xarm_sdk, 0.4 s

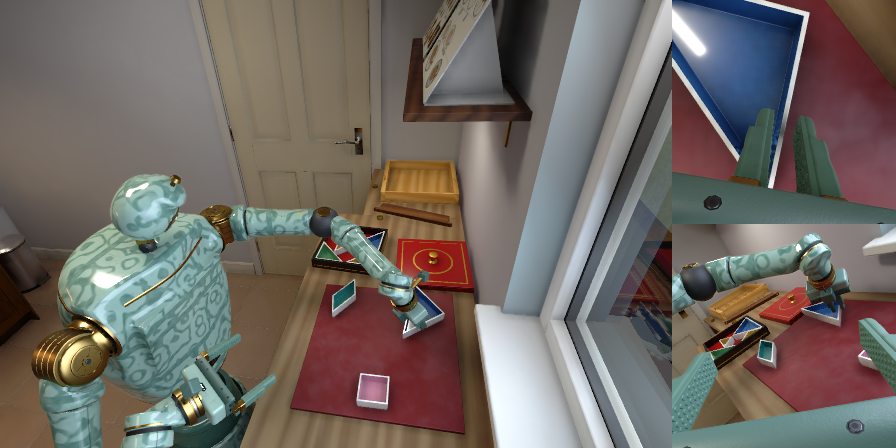R 398 -103 258, 40 91 -7, 89 -41 -20, 110. L 676 284 50, 28 31 -91, 75 -67 0, 17. Base. Camera 778 -472 903, -34 76 -56, 93 36 -7
right.set_servo_cartesian([398.3, -102.6, 258.3, -109.2, -77.7, -4.8])
right.set_gripper_position(850)
left.set_servo_cartesian([676.3, 283.9, 50.3, 179.8, -24.9, 48.4])
left.set_gripper_position(133)
base.move(0.0, 0.0, 0.0)

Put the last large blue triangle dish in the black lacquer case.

right.set_servo_cartesian([398.1, -102.4, 258.5, -109.2, -77.7, -4.8])
left.set_servo_cartesian([676.0, 283.5, 33.9, 179.8, -25.0, 48.4])
base.move(0.2, 0.0, 0.0)
